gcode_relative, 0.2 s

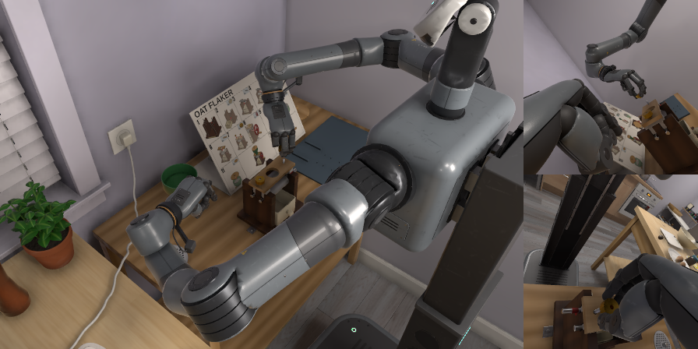R 471 -50 225, 0 0 -100, -86 51 0, 18, tips 17 30 123, 25 64 124, 6 65 124, -13 42 57. L 459 241 245, 16 -65 -74, -18 72 -67, 0, tips 23 -44 80, 24 -48 124, 6 -44 75, -13 -40 67. Base. Camera -179 725 1090, 50 -52 -69, -72 -69 0

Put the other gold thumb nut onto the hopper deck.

T1 G91 G1 X-3.9 Y2.1 Z-11.5 A-0.3 B0.3 C2.1 S3.1
